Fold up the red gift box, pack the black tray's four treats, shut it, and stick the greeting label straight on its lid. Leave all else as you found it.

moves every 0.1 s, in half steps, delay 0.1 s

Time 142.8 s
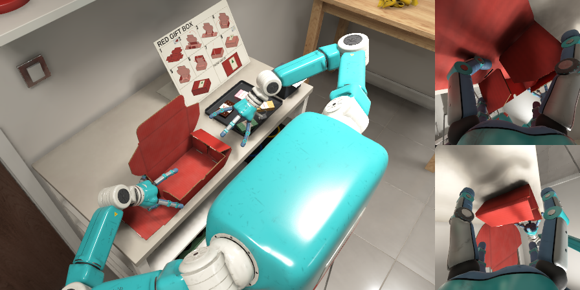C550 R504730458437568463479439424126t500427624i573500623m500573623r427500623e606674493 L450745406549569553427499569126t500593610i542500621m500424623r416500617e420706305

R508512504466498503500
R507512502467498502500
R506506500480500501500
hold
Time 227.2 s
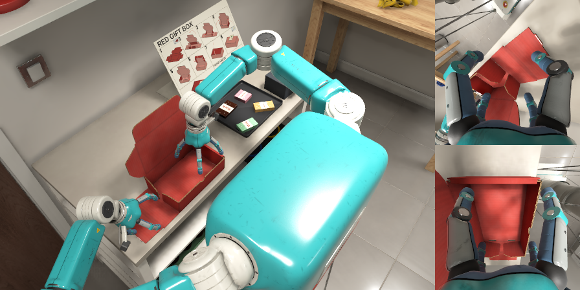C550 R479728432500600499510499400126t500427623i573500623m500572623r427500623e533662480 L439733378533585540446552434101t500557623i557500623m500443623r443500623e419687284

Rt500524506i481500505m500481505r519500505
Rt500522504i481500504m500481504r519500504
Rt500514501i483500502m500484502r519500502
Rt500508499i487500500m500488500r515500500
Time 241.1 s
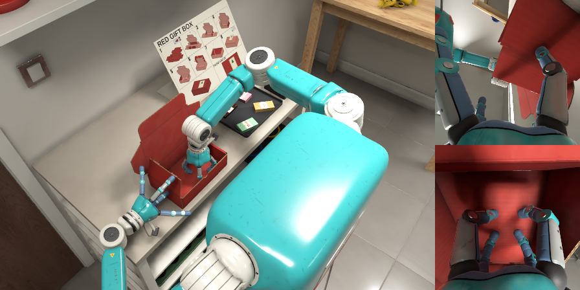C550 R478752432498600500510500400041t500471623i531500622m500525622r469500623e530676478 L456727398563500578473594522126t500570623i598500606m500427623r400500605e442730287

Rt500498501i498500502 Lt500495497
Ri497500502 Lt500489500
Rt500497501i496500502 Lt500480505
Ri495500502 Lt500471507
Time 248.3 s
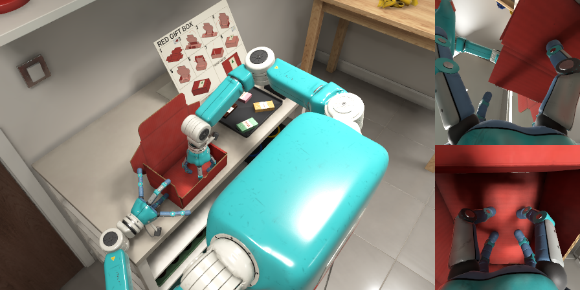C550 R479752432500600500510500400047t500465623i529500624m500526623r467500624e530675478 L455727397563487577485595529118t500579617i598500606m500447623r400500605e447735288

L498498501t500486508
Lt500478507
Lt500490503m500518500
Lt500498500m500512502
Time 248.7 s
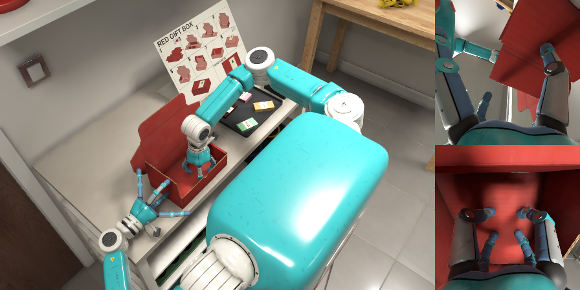C550 R479752432500600500510500400047t500465623i529500624m500526623r468500623e530675478 L455727397563488577484595528110t500570624i598500606m500447623r400500605e446734288

Lt500496497m500507503
Lt500495496m500507503
Lt500495495m500508502
Lt500496497m500511501
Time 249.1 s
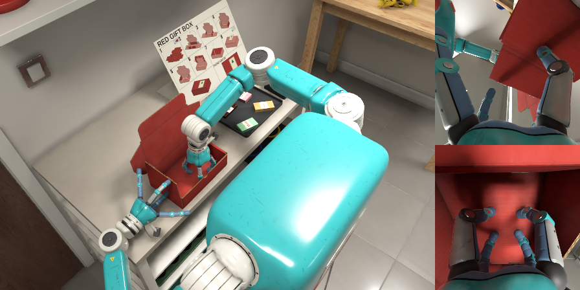C550 R479752432500600500510500400047t500465623i529500624m500526623r467500624e530675478 L455727397563488577484595528094t500565622i598500606m500458626r400500605e446734288

Lt500501501m500512500
Lt500492505m500512500
Lt500487506m500512499
Lt500487506m500513498
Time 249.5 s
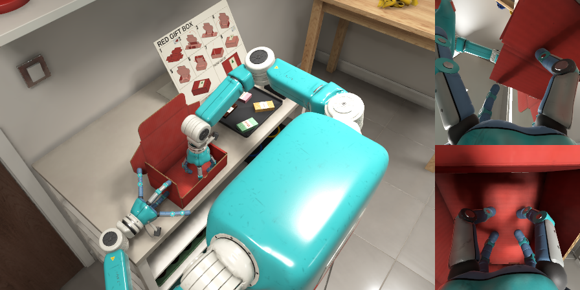C550 R479752432500600500510500400047t500465623i529500624m500526623r467500624e530675478 L455727397563487577484595529078t500563621i598500606m500471627r400500605e446734288

Lt500486505m500513497
Lt500494504m500513497
Lt500505501
Lt500519495
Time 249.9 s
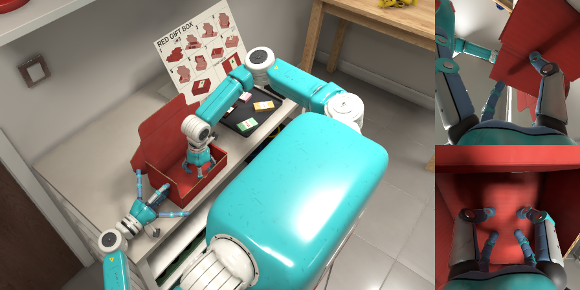C550 R479752432500600500510500400047t500465623i529500624m500526623r468500624e530675478 L454727396563488577484595528056t500555627i598500606m500486625r400500605e446734288

Lt500528489m500503499
hold
Lt500518490
Lt500505495
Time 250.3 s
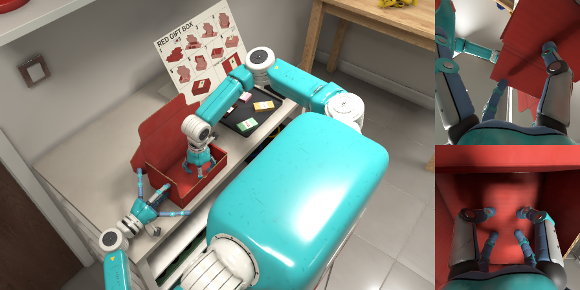C550 R479752432500600500510500400047t500465623i528500624m500526623r467500624e530675478 L455726397563488577484595528074t500578620i598500606m500491623r400500605e446734288

Lt500495500
Lt500485506
Lt500482508
Lt500480509
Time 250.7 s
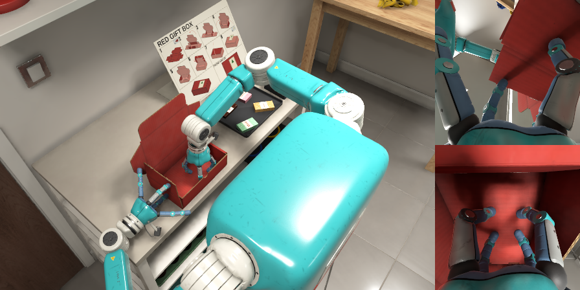C550 R479752432500600500510500400047t500465623i528500624m500526623r467500624e530675478 L455727397563487577485595529074t500579617i598500606m500491623r400500605e447735288

Lt500484508
Lt500486507
Lt500490505
Lt500495502
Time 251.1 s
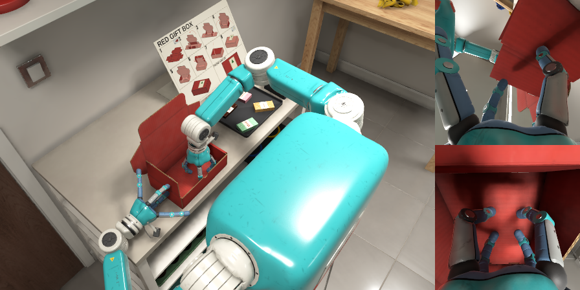C550 R479752432500600500510500400047t500465623i529500624m500526623r468500624e530675478 L455727397563488577484595528061t500566625i598500606m500491623r400500605e446734288

L506494508497500503500t500500498
L509494511488500510500t500504494
L509494511479500515500t500503494
L509494511476496518500t500501494
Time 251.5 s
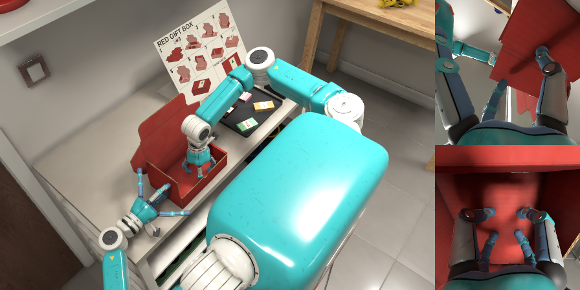C550 R479752432500600500510500400047t500465623i529500624m500526623r467500624e530675478 L455727397563495578480595523061t500566624i598500606m500491623r400500605e443732287

L509494511477492519500t500503497e458452491
L509496511476490521500t500500501e455444493
L510496512474488522500t500498503e446430501
L512498514475488524500t500496503e444420511
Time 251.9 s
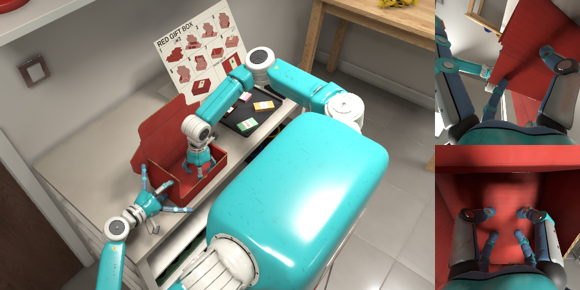C550 R479752432500600500510500400047t500465623i528500624m500526623r467500624e530675478 L457726399559515579467594507064t500569619i598500606m500492623r400500605e433720286

L513500512475490524500t500497502e447420521
L513502512475490524500m500499501e456432529
L513506512474488525500m500498501e470458539
L513508512474488525500t500500501m500497502
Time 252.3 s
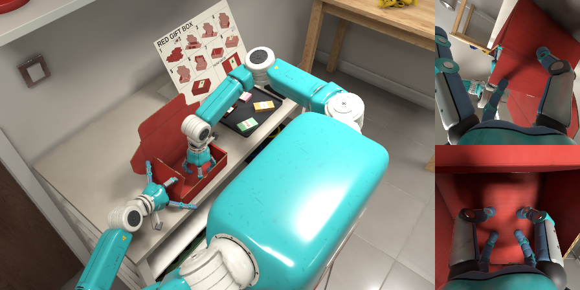C550 R479752432500600500510500400047t500465623i528500624m500526623r467500624e530675478 L460727402545542578449584484060t500565622i598500606m500492623r400500605e422704290

L512510514477488525500
L512512514478488524500
L509516514481490521500m500497501e504526551
L508518512486492517500m500498501e509534542
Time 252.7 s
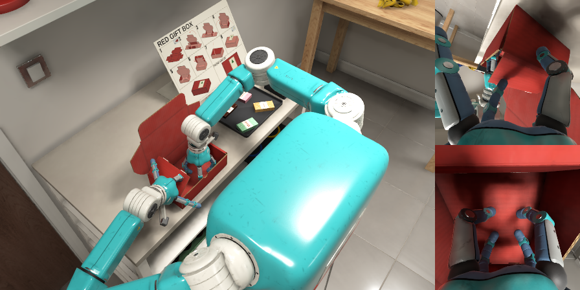C550 R479752432500600500510500400047t500465623i528500624m500526623r467500624e530675478 L462729405528563573437569465061t500566623i598500606m500491624r400500605e419702300

L505518509492494512500m500499500e512532529
L502518506495496510500e513530518
L501518504495496507500m500501499e515528511
L500518503494496505500m500503498e513526510
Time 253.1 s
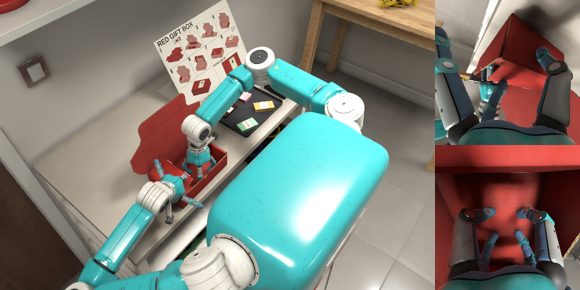C550 R479752432500600500510500400047t500465623i528500624m500526623r467500624e530675478 L464733407518570569432559457062t500565623i598500606m500490624r400500605e422709306

L498514501495496504500m500505498e509520508
Lm500508497e505510503
Lm500510496
Lm500510496
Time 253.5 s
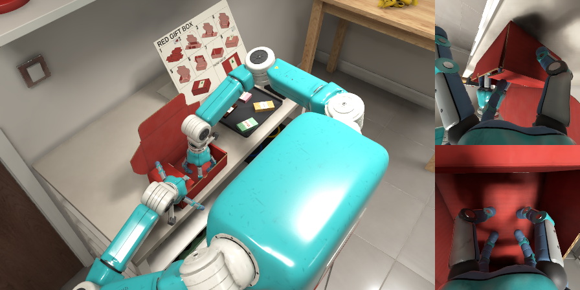C550 R479752432500600500510500400047t500465623i528500624m500526623r467500624e530675478 L464736407514572567432556454061t500565623i598500606m500491623r400500605e424713308

hold
Lm500503499
Lm500498501
Lm500492503
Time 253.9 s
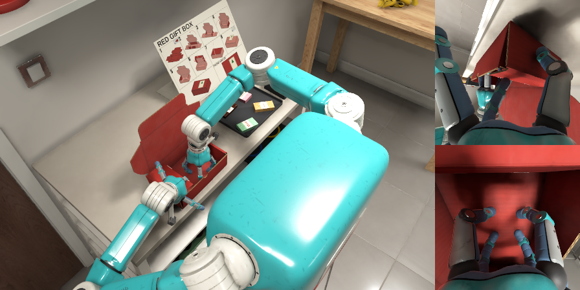C550 R479752432500600500510500400047t500465623i528500624m500526623r467500624e530675478 L464736407514573567432556454055t500565623i598500606m500497621r400500605e424713308

Lm500488504
Lm500488503
Lm500490502
Lm500496501
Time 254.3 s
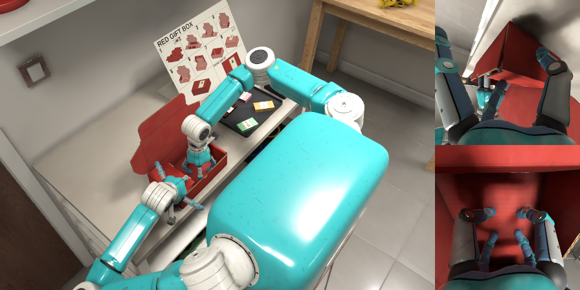C550 R479752432500600500510500400047t500465623i528500624m500526623r467500624e530675478 L464736407514573567432556454063t500565623i598500606m500489624r400500605e424713308

Lm500504499
hold
L498500501t500503500r498500498
L498504501498500501500e505510503
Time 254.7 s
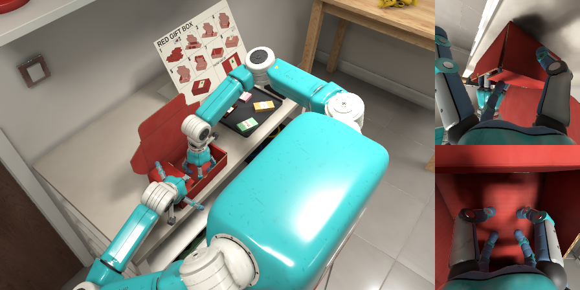C550 R479752432500600500510500400047t500465623i528500624m500526623r467500624e530675478 L464736407514572567432556454068t500565623i598500606m500485625r400500605e424713308

L498508501497498503500e511518507
L498510501495498504500e512520508
L497510500495498504500e512518505
hold
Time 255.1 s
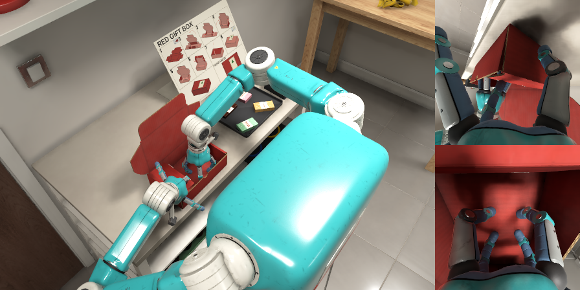C550 R479752432500600500510500400047t500465623i528500624m500526623r467500624e530675478 L464737407512574566431554452069t500568623i598500606m500486625r399500603e425716309

hold
Lt500498500
Lt500489502
Lt500485503
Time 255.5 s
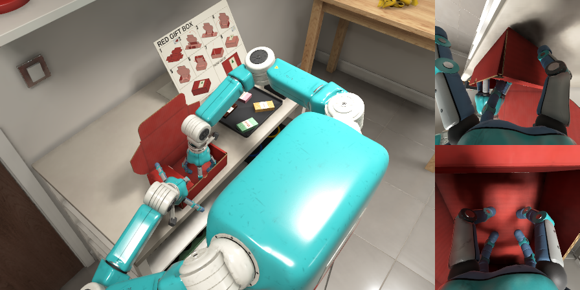C550 R479752432500600500510500400047t500465623i528500624m500526623r467500624e530675478 L464738406511575565431553451068t500567624i598500606m500486625r398500603e426717309

Lt500485502
Lt500487502
L498500501t500487501
Lt500486501
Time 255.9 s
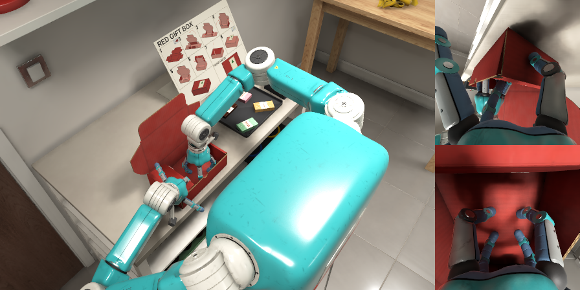C550 R479752432500600500510500400047t500465623i528500624m500526623r467500624e530675478 L463738406511575565431553451053t500552626i598500606m500486625r398500603e426717309

Lt500485500
Lt500484499
Lt500483499
hold
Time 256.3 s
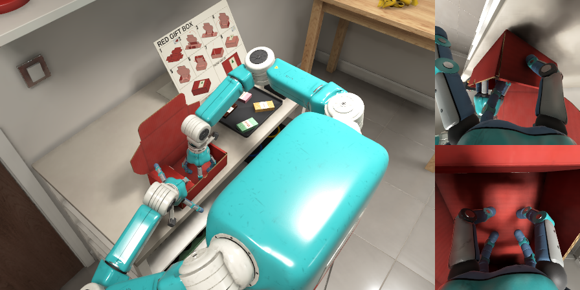C550 R479752432500600500510500400047t500465623i529500624m500526623r467500624e530675478 L463739406511575565431552450050t500548627i598500606m500485625r398500603e426717309

hold
hold
L504500505495498504500
L505504503491496508500e509514526
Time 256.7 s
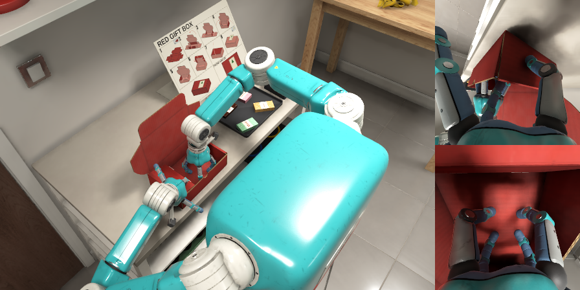C550 R479752432500600500510500400047t500465623i529500624m500526623r467500624e530675478 L463739406510576564431552450048t500546627i598500606m500485625r398500603e426717309

L504506502489494509500
L503506500489494509500e514518525
L502506499491496508500
L499506496491496508500e514516517
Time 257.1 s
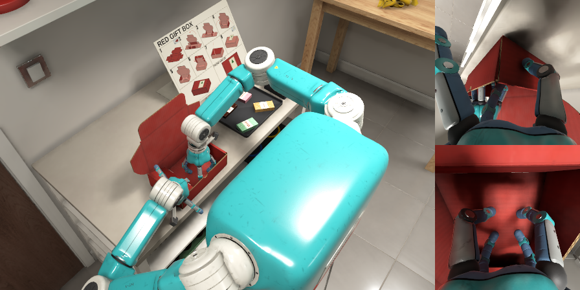C550 R479752432500600500510500400047t500465623i529500624m500526623r467500624e530675478 L462741405501581558430542443042t500541627i598500606m500485625r398500603e428719314

L498508494490494506500t500492499
L498508494490494506500t500493499m500505498e514516517
L495508494489494509500t500494499e514516517
L494508492489494509500t500494499e513514515
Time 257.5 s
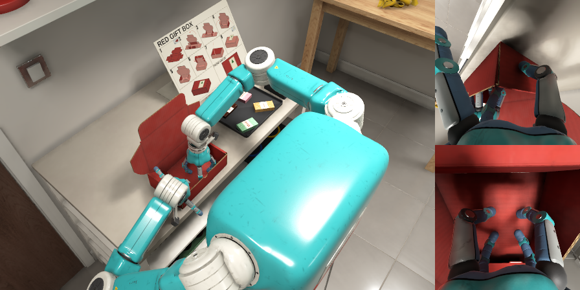C550 R479752432500600500510500400047t500465623i528500624m500526623r467500624e530675478 L462742404495585552430534437036t500533626i598500606m500484625r398500603e430722317

L494506492488494508500t500491498m500505498e513512515
L492506491488494508500e512510514
L492504491489494509500m500505498e504504515
L491504489489494509500e500500513
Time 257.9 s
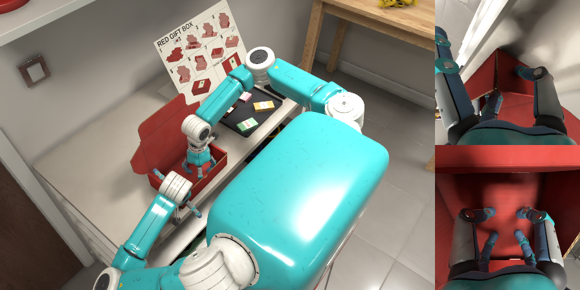C550 R479752432500600500510500400047t500465623i528500624m500526623r467500624e530675478 L461744403487588545431525432029t500524624i598500606m500482626r398500603e433724321

L489502491491496508500
L491500492492496506500
hold
L495500497
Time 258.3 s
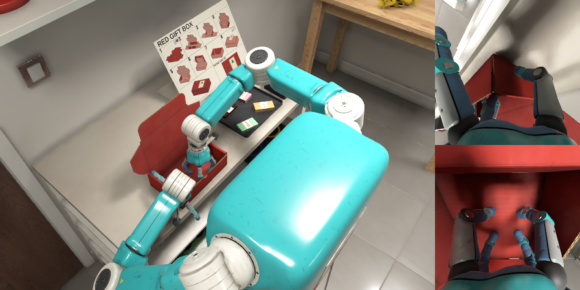C550 R479752432500600500510500400047t500465623i528500624m500526623r467500624e530675478 L460744401481590539432517429030t500524624i598500606m500480627r398500603e433724324

hold
hold
hold
L499504498500498503500t500494499i498500502r505500505
L499510498500498506500t500493499
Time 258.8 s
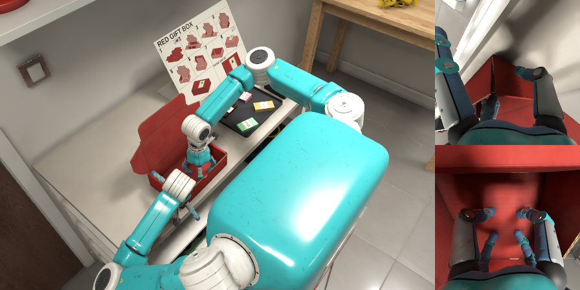C550 R479752432500600500510500400047t500465623i528500624m500526623r467500624e530675478 L459744401481590539432517429030t500524624i598500606m500480627r398500603e433724324

L500514500501498507500m500508497
L500516500501498507500t500495500
L499516498501498507500t500496500
L499514498501500507500t500495500
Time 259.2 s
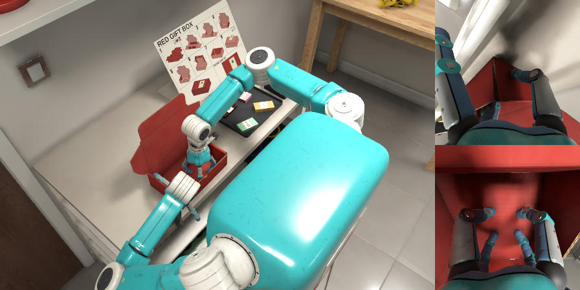C550 R479752432500600500510500400047t500465623i528500624m500526623r467500624e530675478 L460746401477588540432515428021t500516623i596500608m500482626r403500608e434725324

Lt500499499m500510496r501500501
Lt500494496i497500503m500518491r503500503
Lt500489493i495500504m500525486r505500504
Lt500487493i495500504m500527485r505500504
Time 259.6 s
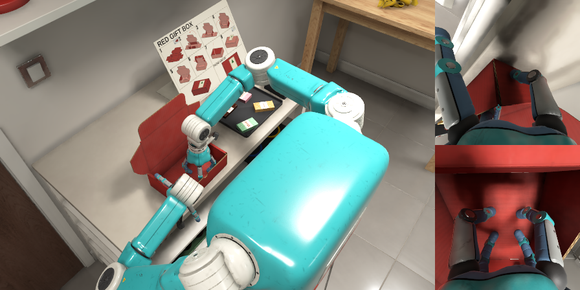C550 R479752432500600500510500400047t500465623i528500624m500526623r467500624e530675478 L460747401474587541432514428019t500515623i596500609m500482625r404500609e434725324

Li495500504m500526486r505500504
L497506497i495500504r505500504
Li495500504r505500504
Li494500504r506500504
